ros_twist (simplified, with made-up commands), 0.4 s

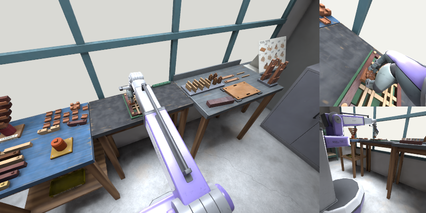R 753 35 899, -9 9 -99, 100 3 -8, 25, tips 15 24 122, 24 62 123, 6 65 123, -8 28 65, -16 31 56. Base. Camera 32 137 1487, 67 -30 -68, -41 -91 0

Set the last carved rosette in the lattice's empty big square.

twist: {linear: {x: -0.105, y: -0.158, z: -0.015}, angular: {x: 0.07, y: 0.07, z: -0.07}}
gripper: {position: 0.010}
thumb: {thumb_x: 0.000, thumb_y: 0.000, thumb_z: 0.000}
index: {index_x: 0.000, index_y: 0.000, index_z: 0.000}
middle: {middle_x: 0.000, middle_y: 0.000, middle_z: 0.000}
ring: {ring_x: 0.000, ring_y: 0.000, ring_z: 0.000}
little: {little_x: 0.000, little_y: 0.000, little_z: 0.000}
cmd_vel: {linear: {x: 0.000, y: 0.000}, angular: {z: 0.000}}
